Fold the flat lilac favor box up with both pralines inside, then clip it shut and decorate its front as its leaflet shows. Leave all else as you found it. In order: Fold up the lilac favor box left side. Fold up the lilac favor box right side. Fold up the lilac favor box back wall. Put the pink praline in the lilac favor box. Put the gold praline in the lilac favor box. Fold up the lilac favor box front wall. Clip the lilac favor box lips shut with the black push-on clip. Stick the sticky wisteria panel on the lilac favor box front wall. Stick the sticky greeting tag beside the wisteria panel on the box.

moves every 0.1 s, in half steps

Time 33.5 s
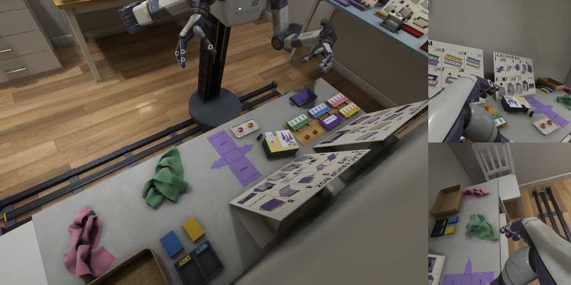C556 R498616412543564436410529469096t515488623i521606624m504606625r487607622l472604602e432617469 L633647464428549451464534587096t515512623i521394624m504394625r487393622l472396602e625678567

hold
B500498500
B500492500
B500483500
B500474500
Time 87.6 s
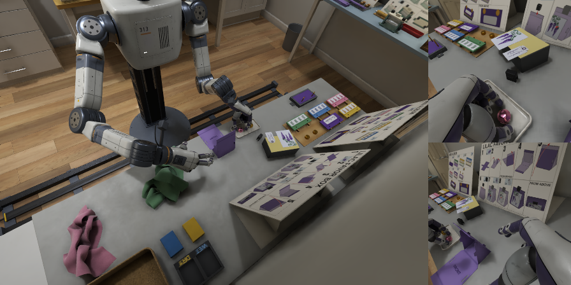C556 R503672350537564567588500452096t515488623i523603625m507606625r490540566l479539560e399667371 L553695398505592461401499486021t515478625i516429626m506457574r490460566l479461560e509701477

L500510500
hold
Lt499500500i499499499
hold
hold
Lt499489500i500510500
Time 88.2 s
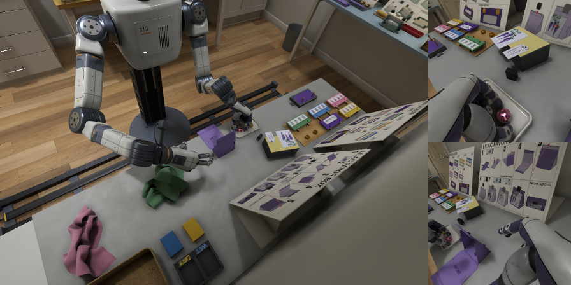C556 R503672350537564567588500452096t515488623i523603625m507606625r490540566l479539560e399667371 L553695398505592461401499486020t516478624i515428625m506457574r490460566l479461560e508701478

hold
Lt499494499i500506500
Lt499494498i500504499m500500499r500500499l500500499
Lt499493498m500500497r500500497l501500497
hold
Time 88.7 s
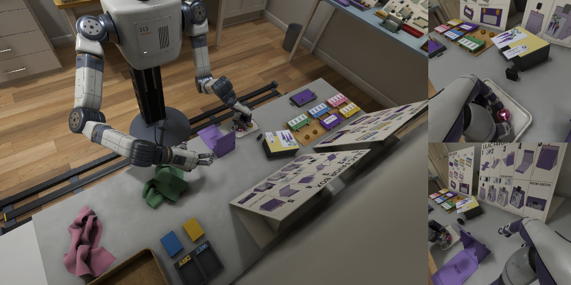C556 R503672350537564567588500452096t515488623i523603625m507606625r490540566l479539560e399667371 L553695398505592461401499486010t516471624i515436625m506457572r490460564l479461558e508701477

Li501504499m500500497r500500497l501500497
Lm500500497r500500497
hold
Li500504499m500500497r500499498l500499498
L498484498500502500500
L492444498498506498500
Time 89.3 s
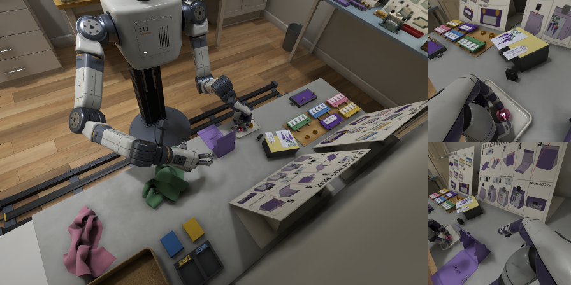C556 R503672350537564567588500452096t515488623i523603625m507606625r490540566l479539560e399667371 L553693398505592461401499487010t515471624i515435625m506457567r490459560l479460554e508701477

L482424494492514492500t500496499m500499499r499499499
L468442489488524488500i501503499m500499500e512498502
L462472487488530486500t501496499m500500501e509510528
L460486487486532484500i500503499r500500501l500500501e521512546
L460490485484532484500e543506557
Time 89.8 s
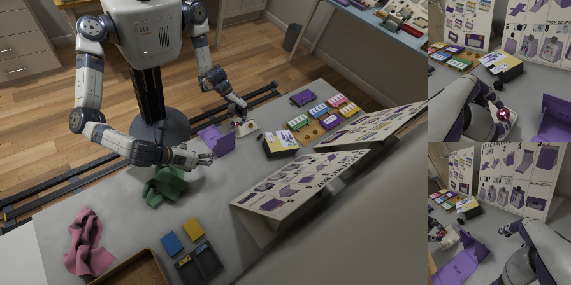C556 R503672349537564567588500452096t515488623i523603625m507606625r490540566l479539560e399667371 L544681395505587450401511510010t516470624i515435625m506456568r490459560l478460554e512701479

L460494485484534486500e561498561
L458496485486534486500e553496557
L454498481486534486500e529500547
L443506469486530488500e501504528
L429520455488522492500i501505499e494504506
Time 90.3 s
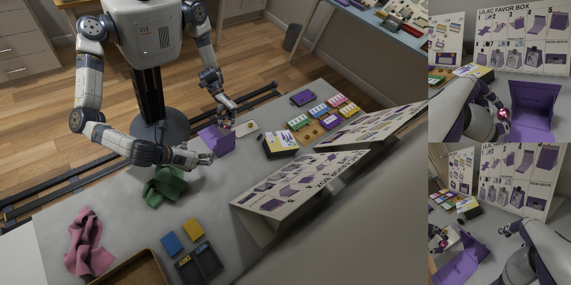C556 R503672350537564567588500452096t515488623i523603625m507606625r490540566l479539560e399667371 L531681388499579439410526535009t516470624i515435625m507456568r490459560l478460555e522701491

L433526451492512494500i501504499e488502488
L447524459t501497500e490500480
L468514475500502500500e498496482
L486506490
L498502498
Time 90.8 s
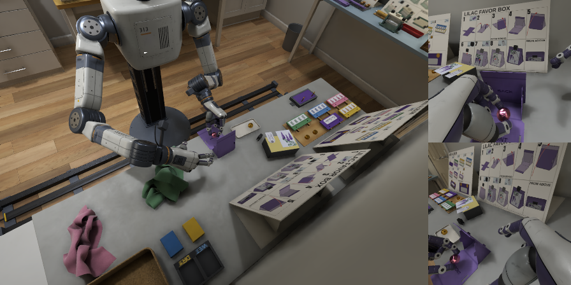C556 R503672350537564567588500452096t515488623i523603625m507606625r490540566l479539560e399667371 L521685381499578438412528538010t516471625i516435625m507456568r490459560l478460555e520701488

hold
hold
L500500500
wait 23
L508516486500484500500e506494484
L517532472500470500500e513486464
L521534464500464500500e507482454
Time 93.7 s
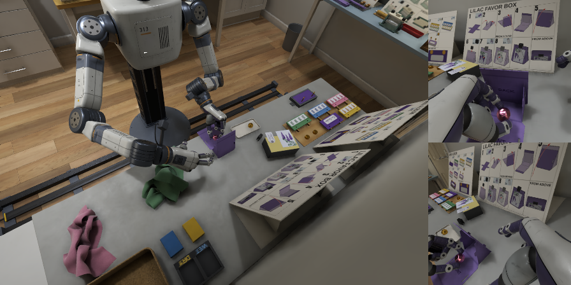C556 R503672350537564567588500452096t515488623i523603625m507606625r490540566l479539560e399667371 L523689378505578438408528528010t516471625i516435625m507456568r490459560l478460555e521700484

L519526468500468500500e491488454
L515518474500474500500e481494462
L512514482500482500500
L510508486
L508506490500496500500
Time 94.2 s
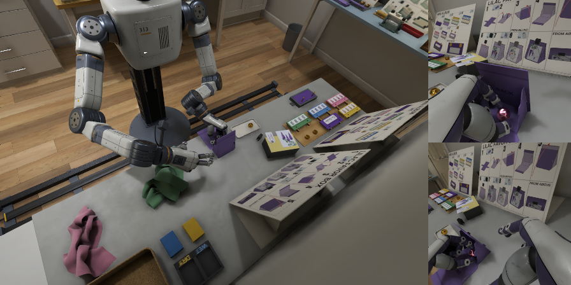C556 R503672350537564567588500452096t515488623i523603625m507606625r490540566l479539560e399667371 L527694372517578440404528509010t516471625i516435625m507456568r490459560l478460555e518698476

L504502494
hold
hold
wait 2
Lt501498500i500501500
Lt500501500i500501500
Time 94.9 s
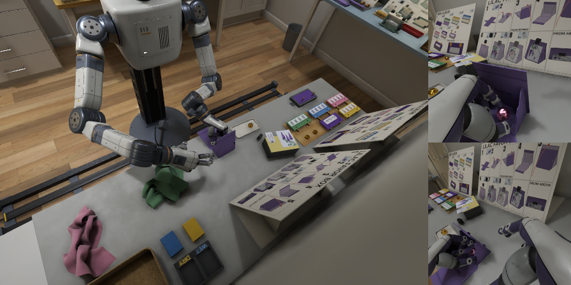C556 R503672350537564567588500452096t515488623i523603625m507606625r490540566l479539560e399667371 L527694371518578440404528508010t516471625i516435625m507456568r490459560l478460555e518697475

Lt500502500i500498500
Lt500503500i500497500
hold
Lt500503500i500499500m500500502r500500501l500500501
Lt499502499i500499500r500500502l500500502
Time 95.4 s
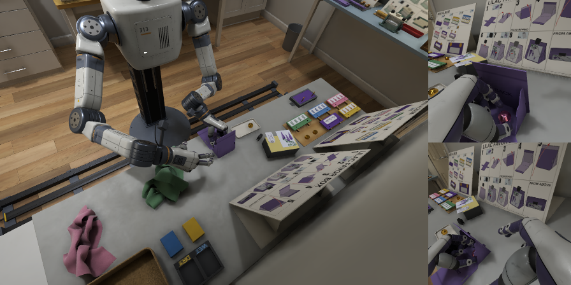C556 R503672350537564567588500452096t515488623i523603625m507606625r490540566l479539560e399667371 L527694371518578440404528508015t516475625i516432625m507456568r490459561l478460555e518697475

Lm500499503
Lt499500500m500500502r500500502l500500502
L498496502m500500502r500500502
L496490506500502500500m500500502r500500502l501500502
L492482512m500500502r500500502
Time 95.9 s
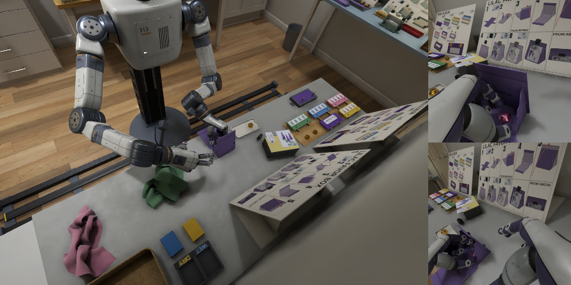C556 R503672350537564567588500452096t515488623i523603625m507606625r490540566l479539560e399667371 L527693372517578440404528509017t515476625i516431625m507456572r490459564l478460558e518697475

L490476518500508500500m500500502
L486474520500518500500r500501501l500501501
L486476524500526498500m500500501r500501501e539494531
L486476524500528500500e549490533
L507478528502520504500e545488529
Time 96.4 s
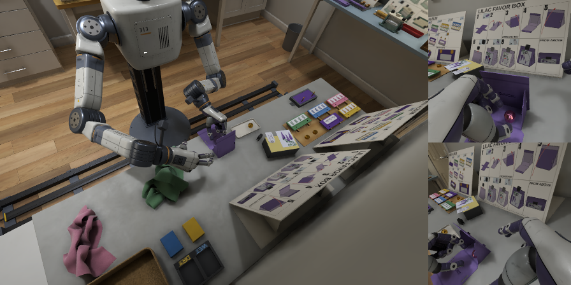C556 R503672350537564567588500452096t515488623i523603625m507606625r490540566l479539560e399667371 L523687377508578438407528524017t515475625i516431625m507456574r490460566l478461560e525697481

L541480537508506508500e538488525
L567480545512496510500e538486523
R500500500 L577480548514492512500e538482521
L577482548516492512500e536482519
L575486547516492512500e536482519
